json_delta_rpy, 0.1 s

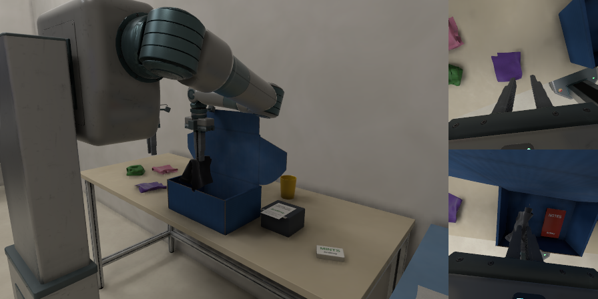R 508 172 218, 0 0 -100, -1 -100 0, 9. L 474 466 202, 0 -1 -100, -25 -97 1, 36. Base. Camera -291 -709 528, 71 66 -23, 68 -73 0

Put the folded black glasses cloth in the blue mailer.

{"right": {"position": {"x": -0.2, "y": 1.2, "z": -2.5}, "grip": 0.04}}
